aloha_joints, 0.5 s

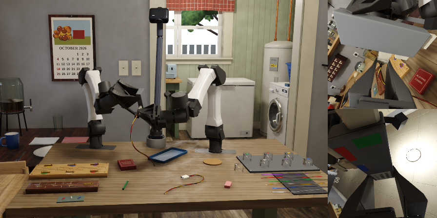R joints 34 -25 157 -72 68 46, 288 -32 306, 46 76 45, -84 20 51, 45. L joints 28 3 128 -28 29 107, 314 -26 238, 0 -99 -11, -47 10 -88, 22. Camera 1764 222 537, -98 -10 -19, -10 99 0
[0.486, 0.058, 2.232, -0.488, 0.499, 1.860, 0.30, 0.600, -0.429, 2.737, -1.249, 1.193, 0.809, 0.60]

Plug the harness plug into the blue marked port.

[0.488, 0.046, 2.232, -0.486, 0.497, 1.813, 0.17, 0.600, -0.429, 2.738, -1.242, 1.207, 0.832, 0.46]
